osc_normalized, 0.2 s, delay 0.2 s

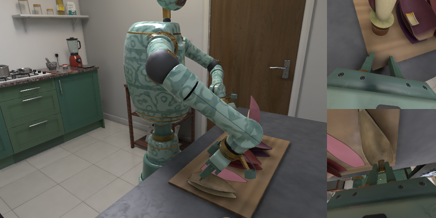R 216 -517 64, -49 29 -82, -49 -87 -1, 21. L 365 -71 27, 34 -55 -76, -85 -53 0, 40. Base. Camera 177 -1156 512, -14 93 -34, 99 13 -4

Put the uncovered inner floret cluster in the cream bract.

[0.035, -0.021, -0.040, 0.003, 0.012, -0.003, 0.65, 0.000, 0.000, 0.000, 0.000, 0.000, 0.000, 0.27, 0.000, 0.000, 0.000]
